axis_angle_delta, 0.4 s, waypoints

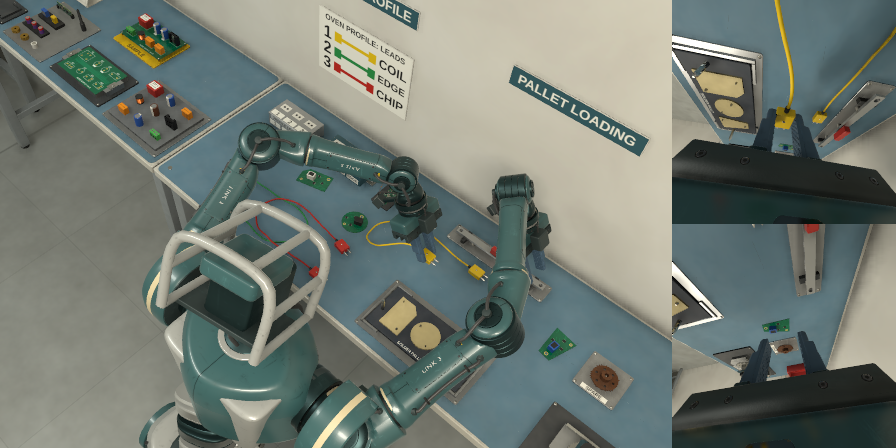R 589 -261 989, 0 -48 -88, 100 0 0, 38. L 494 -52 945, -1 -44 -90, 100 -4 1, 23. Base. Camera -276 -469 2168, 45 40 -80, 69 -73 2

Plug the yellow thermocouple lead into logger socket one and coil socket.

right position: 0.0 10.6 -3.8; rotation: 0.31 -0.95 -0.09 0.7
left position: 0.1 9.6 5.8; rotation: 0.58 0.80 -0.16 0.3; gripper: 0.0
base: 0.0 0.0 0.0
